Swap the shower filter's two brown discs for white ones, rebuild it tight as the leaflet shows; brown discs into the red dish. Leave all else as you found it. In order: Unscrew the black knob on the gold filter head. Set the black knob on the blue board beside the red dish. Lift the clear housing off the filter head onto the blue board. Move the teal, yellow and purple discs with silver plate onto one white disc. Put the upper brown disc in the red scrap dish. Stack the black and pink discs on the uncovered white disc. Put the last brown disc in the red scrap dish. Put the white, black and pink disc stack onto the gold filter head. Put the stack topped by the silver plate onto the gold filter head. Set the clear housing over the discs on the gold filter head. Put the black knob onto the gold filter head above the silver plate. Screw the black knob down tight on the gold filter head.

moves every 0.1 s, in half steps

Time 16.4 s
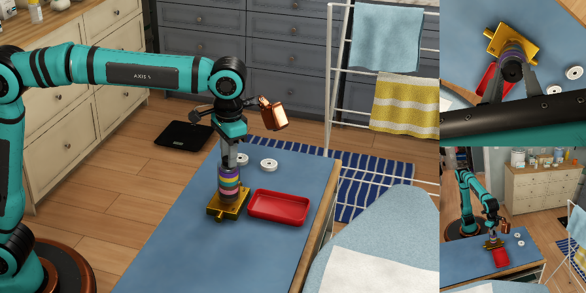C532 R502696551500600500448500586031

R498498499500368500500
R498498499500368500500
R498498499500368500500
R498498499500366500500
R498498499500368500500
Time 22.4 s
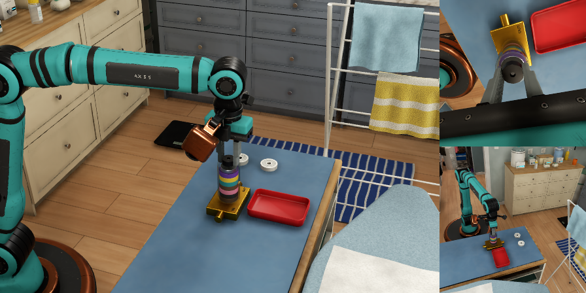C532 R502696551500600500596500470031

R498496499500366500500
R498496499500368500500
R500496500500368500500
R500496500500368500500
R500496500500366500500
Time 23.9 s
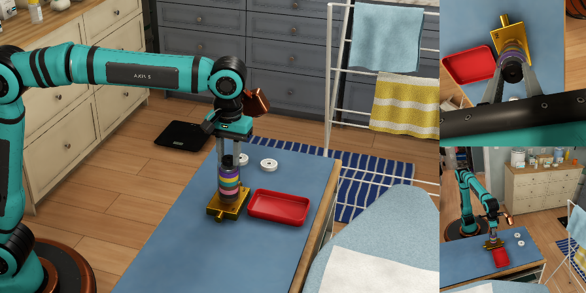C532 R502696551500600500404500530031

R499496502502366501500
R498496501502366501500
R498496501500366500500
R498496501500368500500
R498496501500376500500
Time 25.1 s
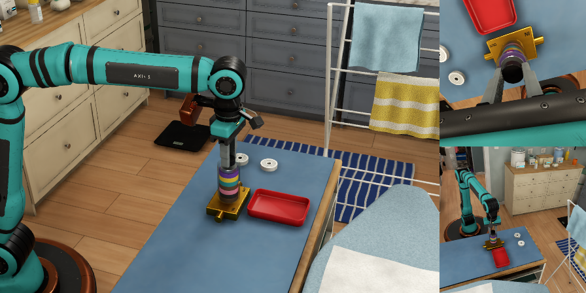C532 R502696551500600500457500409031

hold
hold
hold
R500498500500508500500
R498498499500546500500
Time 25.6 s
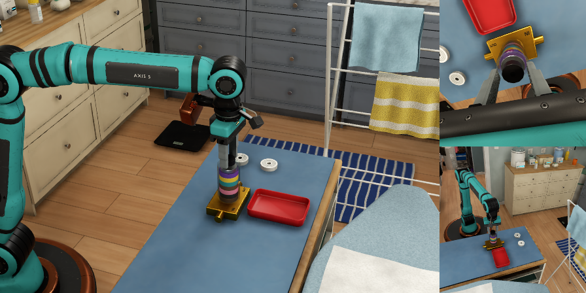C532 R502696551500600500455500411046

R498498499500590500500
R498498501500622500500
R498498501500632500500
R498498501500634500500
R498498499501632498500
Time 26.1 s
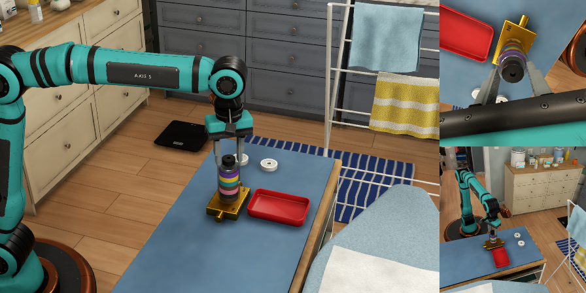C532 R502696551500600500401500485046

R498498499501632498500
R498498499501632498500
R498496501500634500500
R498496501500634500500
R498498501500632500500
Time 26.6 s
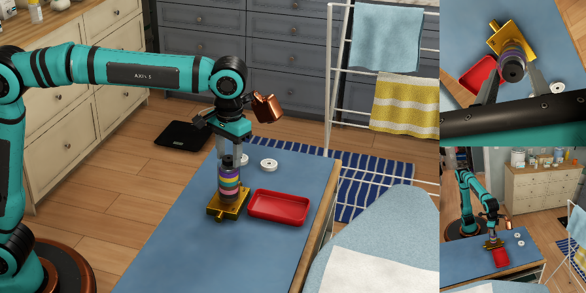C532 R502696551500600500430500571046

R498498501500632500500
R498498501498632499500
R498496499498634499500
R498498499498632499500
R498498499500632500500
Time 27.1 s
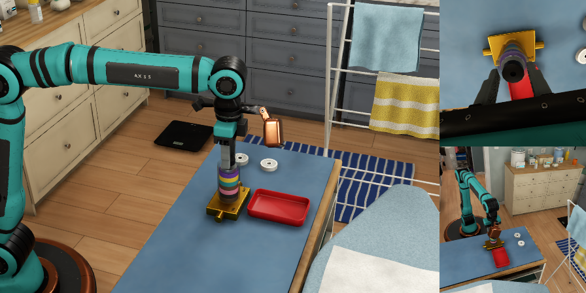C532 R502696551500600500536500593046

R499498502500632500500
R499498502500634500500
R498496501498634499500
R498498501498632499500
R498496501499632502500
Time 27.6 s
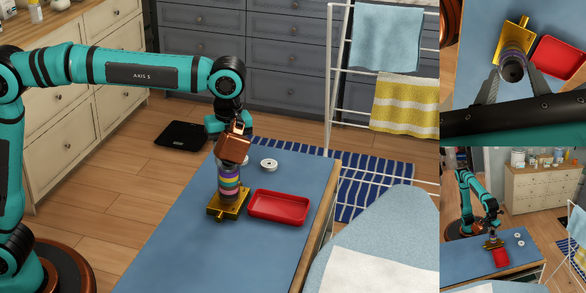C532 R502696551501600500597499526046

R498498501499632502500
R498498499500632500500
R498498499500632500500
R498498501500632500500
R499498502502626501500
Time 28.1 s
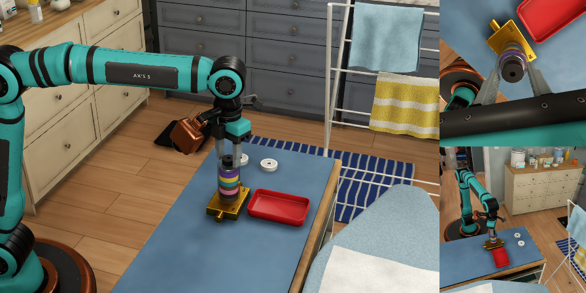C532 R502696551500600500563500422046

R499498502500586500500
R498496499500542500500
hold
hold
hold
R498498501502500501460
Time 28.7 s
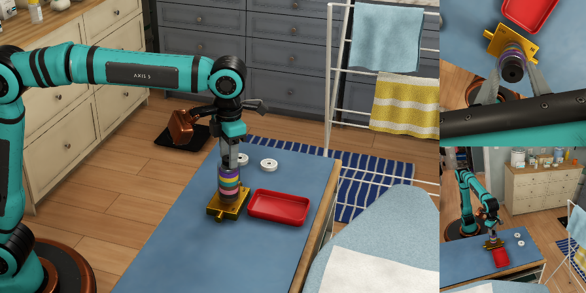C532 R502696551500600500539500408046

R498498501500500500460
R498498501500500500460
R498498499500500500490
R498498499500492500490
R498498499500454500490
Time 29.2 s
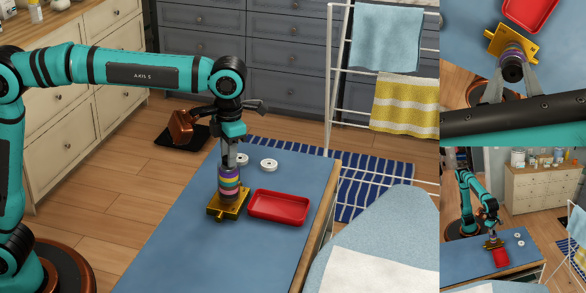C532 R502696551500600500540500408031

R500498500500408500500
R499498502500378500500
R499498502500368500500
R498498499501368498500
R498498499501368498500
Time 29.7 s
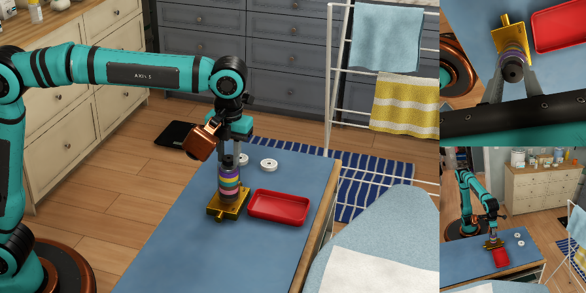C532 R502696551500600500596500471031

R498498499501368498500
R498498499499366498500
R498498499501366498500
R498498499501366498500
R500498500501368498500
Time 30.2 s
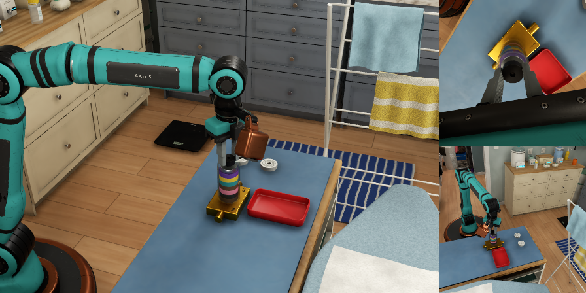C532 R502696551499600500580500560031

R500498500501368498500
R500498500501368498500
R500498500501366498500
R500498500502366499500
R500498500502368499500
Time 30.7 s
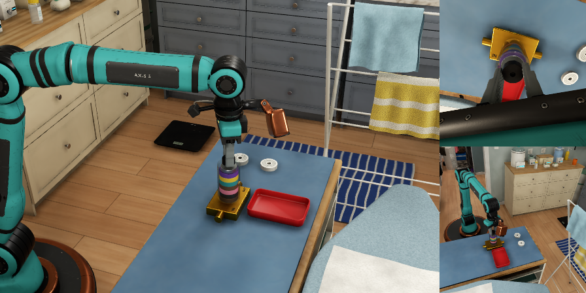C532 R502696551500600499488500599031

R500498500502368499500
R500498500502368501500
R499498502502366501500
R499498502502366501500
R499498502500368500500
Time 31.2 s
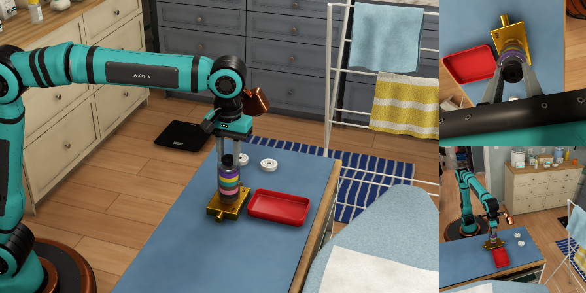C532 R502695551500600500404501529031

R498498501500368500500
R498498499500368500500
R498498499499366502500
R498498501499366502500
R498498501500374500500
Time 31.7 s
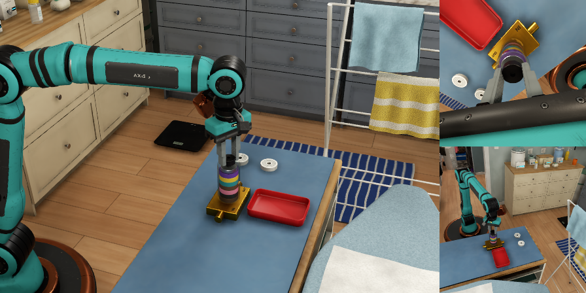C532 R502695551501600500420501440031

R498498501500414500500
hold
R498498501500490500500
hold
hold
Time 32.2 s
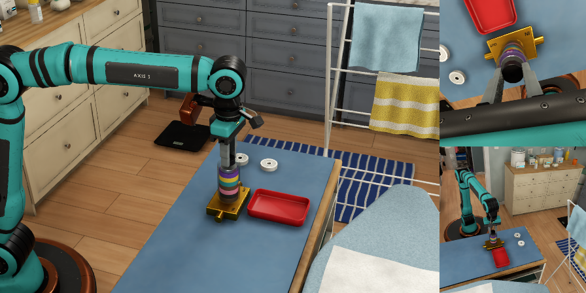C532 R502695551501600501458501409031

R498498499500500500515
hold
hold
R498498501
R498498501500508500500
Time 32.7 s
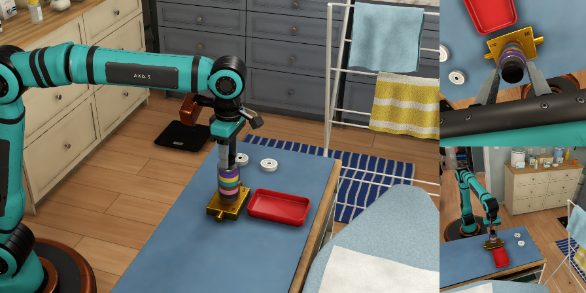C532 R502696551500600501458501409046

R498498501500546500500
R499498502500590500500
R499498502500622500500
R498498499500632500500
R498498499500634500500
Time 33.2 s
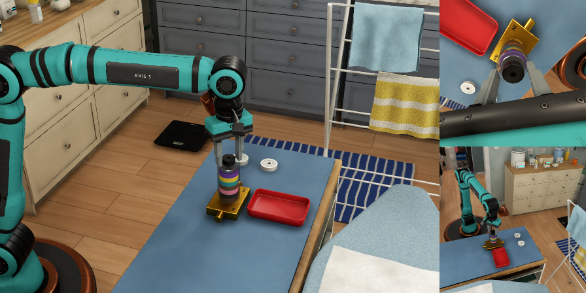C532 R502696551500600500411500454046

R498496499500634500500
R498496501500632500500
R498496501500632500500
R498498501501632498500
R498498501501634498500
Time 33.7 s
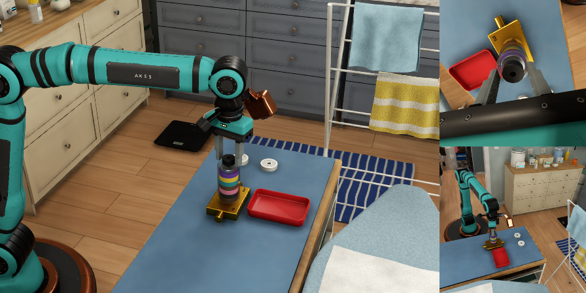C532 R502696551500600500422500563046

R498498501498634499500
R498498499500632500500
R498498499500632500500
R498498499500632500500
R498496501498632499500
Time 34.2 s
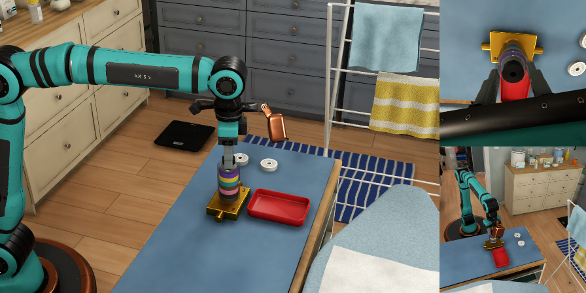C532 R502696551500600501516499599046

R498498501498632499500
R498498501498634499500
R498498501500634500500
R499498502500632500500
R498498501500632500500
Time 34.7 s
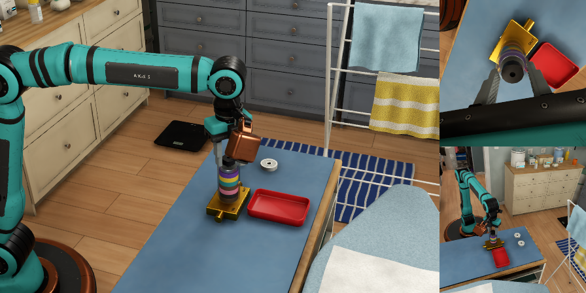C532 R502696551501600500593499536046

R498496501499632502500
R498496499499634502500
R500498500499632502500
R500498500500632500500
R498498501500632500500
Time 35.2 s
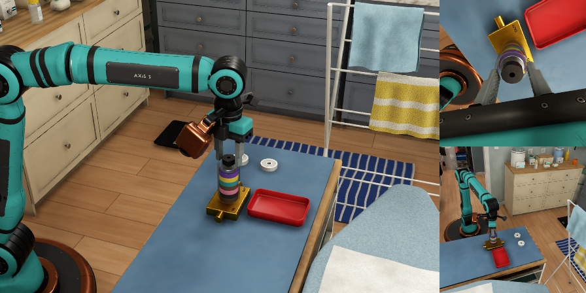C532 R502696551500600500578500437046

R498496501500626500500
R498498501502586501500
R498498499502542501500
R498498499
hold
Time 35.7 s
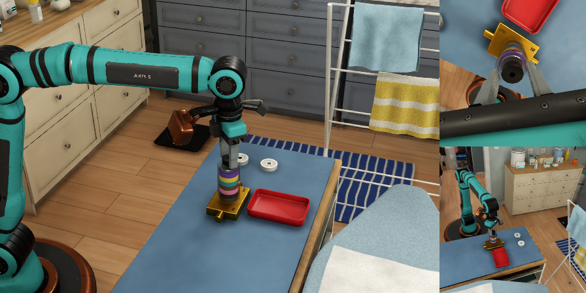C532 R502696551500600500538500408046

hold
R498498501500500500460
R498498501500500500460
R498498501500500500460
R498498499500498500490
R498498499500492500490
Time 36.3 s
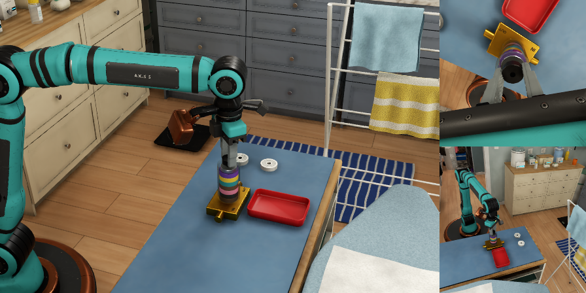C532 R502696551500600501539501408031

R498498499498454499490
R498496499498410499500
R498496499500378500500
R498496499501368498500
R498496499501366498500
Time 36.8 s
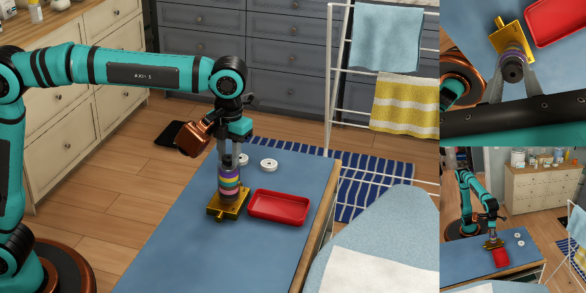C532 R502696551500600501587501451031

R498496499499366498500
R499496502499368498500
R499496502499368498500
R498496501501368498500
R498496501501366498500
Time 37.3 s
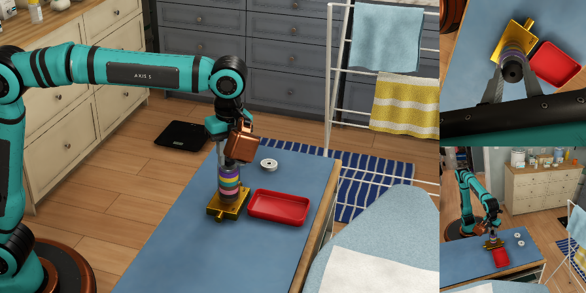C532 R502696551500600500591500542031

R498496501501366498500
R498496501501368498500
R498496501501368498500
R498494501501368498500
R498494501500366500500
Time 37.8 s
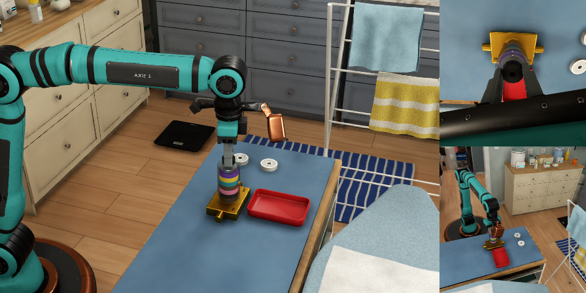C532 R502695551500600500509500600031

R498492499502366501500
R498492499502368501500
R498490499502368501500
R498490501502368501500
R498490501502374501500
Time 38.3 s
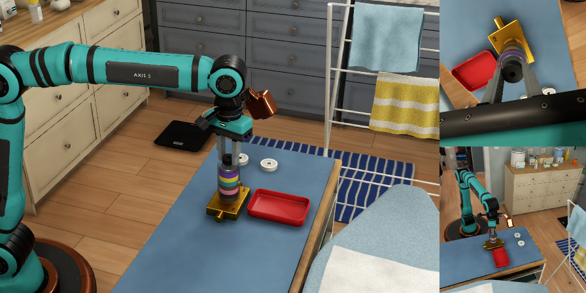C532 R502695551500600500413500549031

R500494500500414500500
R500498500500458500500
hold
hold
hold
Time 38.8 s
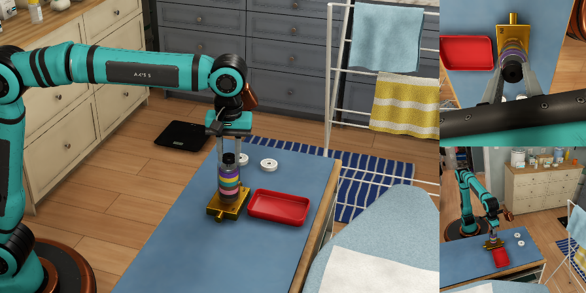C532 R502694551500600500401500512031

R498484501
R498472499
R503464490500506500500
R510468478500512500500
R524488459500524500500
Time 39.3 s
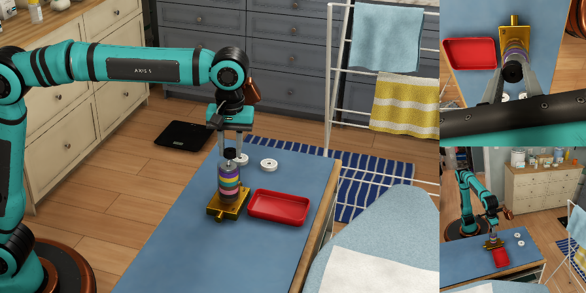C532 R503689549500600500401500517031

R532510443500534500500
R537532433500542500500
R537544433500544500500
R534552437498544499500
R531558440498544499500
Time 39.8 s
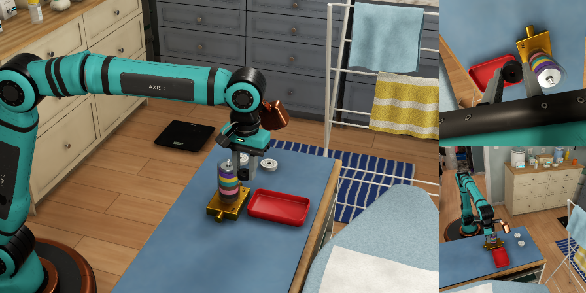C532 R512698534500600501412499548031

R530568444498544499500
R528578450498544499500
R524594457498538499500
R520604464499532498500
R513600477501520498500
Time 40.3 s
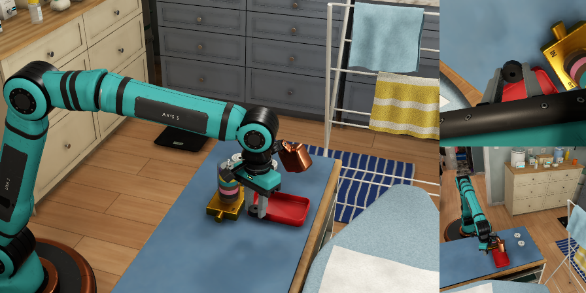C532 R518716525500600500429500571031

R505584491
R501560498
R498538501
R498518501
R498506501500500500521
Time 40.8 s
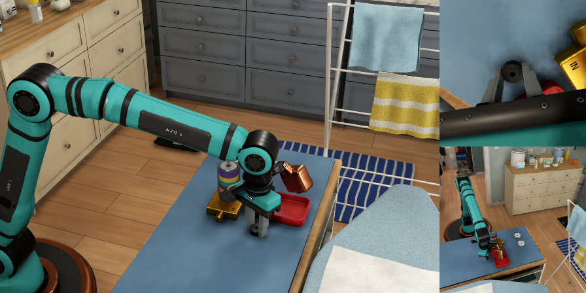C532 R519730523500600501432500573031

hold
hold
hold
hold
R499496502
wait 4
R498486501498502499500
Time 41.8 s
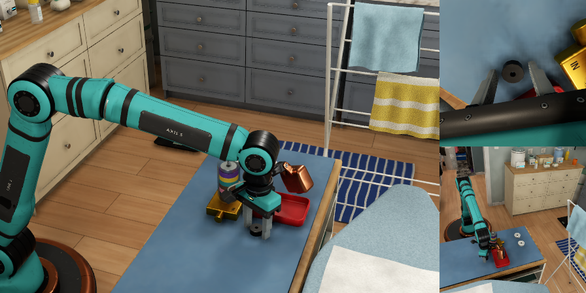C532 R519730523500600501432499574052

R498472501
R498444501
R497422503500502500500
R493400511500508500500
R488390520500516500500
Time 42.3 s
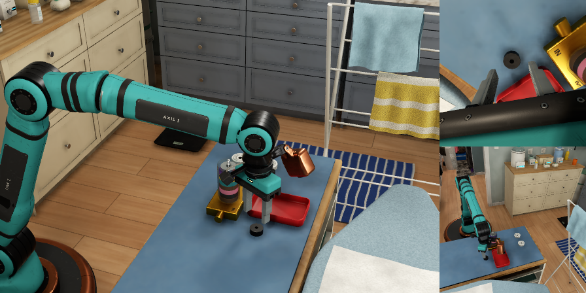C532 R518715524500600500435500576052

R481390532500526500500
R477398539500534500500
R473408545500538500500
R471420546500540500500
R470432550500540500500
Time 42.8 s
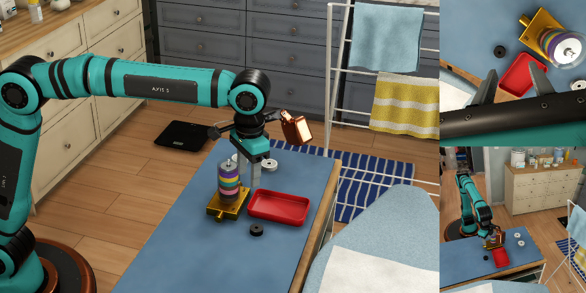C532 R513696531500600500455500589052

R466440555500540500526
R465454561500540500500
R462470564500540500500
R461488568500538500500
R462506564500534500500
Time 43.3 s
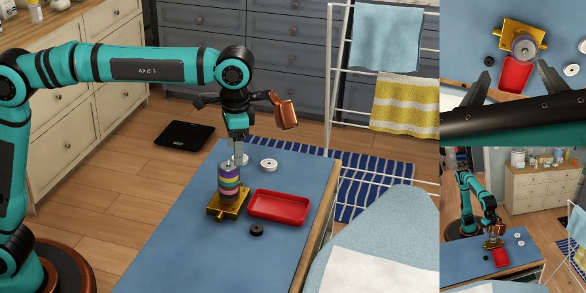C532 R506687545500600500485500599078

R470518548500524500500
R482522528500514500500
R491514510
hold
hold
hold
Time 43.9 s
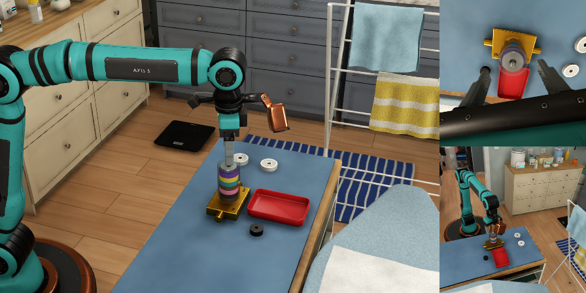C532 R502690551500600500497500600078

R499512502
R499528502
R499550502
R498562499
R498558499
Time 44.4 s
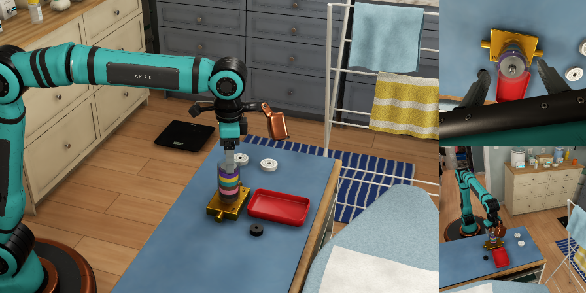C532 R502698551500600500497500600078

R498542501
R498522501
hold
hold
hold
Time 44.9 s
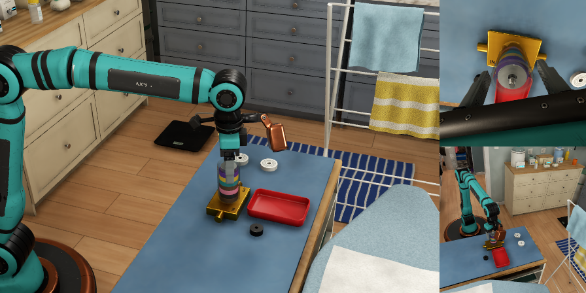C532 R502704551500600500497500600078

R498498501500500500460
R498496501500500500460
R498496501500500500460
R498496499500500500490
R498498499500500500490
R498498499500500500490
hold
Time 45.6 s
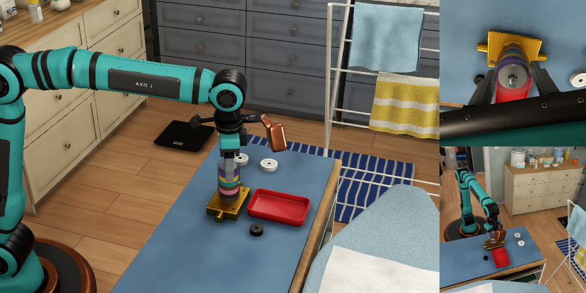C532 R502704551500600500497500600058

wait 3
R498484501
R498468501
R498438501
R498412501
R498390499
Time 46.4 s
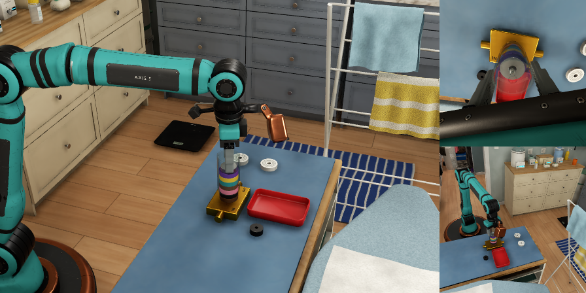C532 R502695551500600500497500600058

R498380499
R500384500
R499396498
R496424484
R495454465
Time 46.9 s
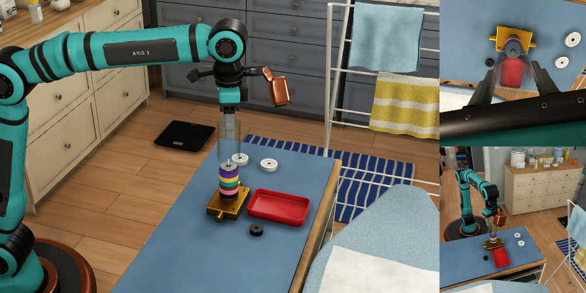C532 R502672550500600500496500600058

R495492436
R495524414
R495556405
R494578409
R495594422
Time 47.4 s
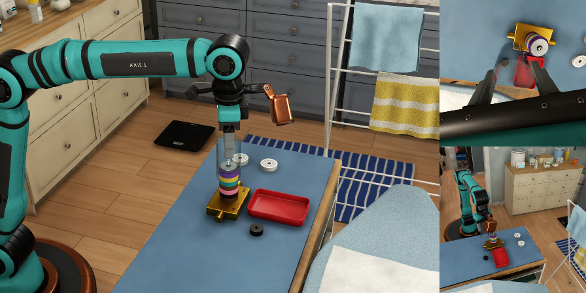C532 R501676535500600500497500600058

R494602432
R495606443
R495606451
R497594466
R497578481
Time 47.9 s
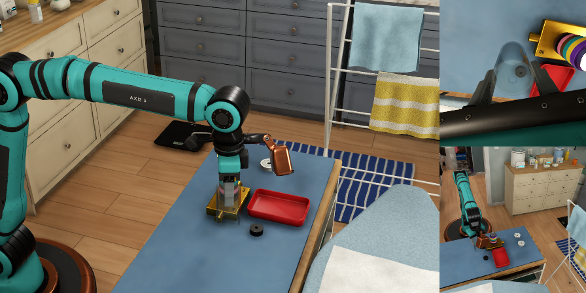C532 R501702520500600500497500600058

R498556493
R496538501
R497518503
R497504503501500498520
R499500502
